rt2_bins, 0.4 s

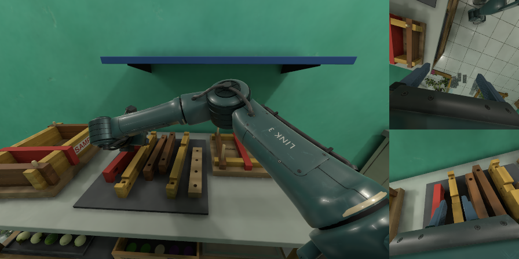R 616 -18 946, 71 -34 -62, -44 -90 0, 36. L 401 422 1156, 0 -1 -100, -94 34 0, 110. Base. Camera 113 -36 1239, 81 -34 -47, -39 -92 0

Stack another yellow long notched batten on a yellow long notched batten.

0 128 128 121 128 128 128 170 128 128 128 128 128 128 0 128 128 128
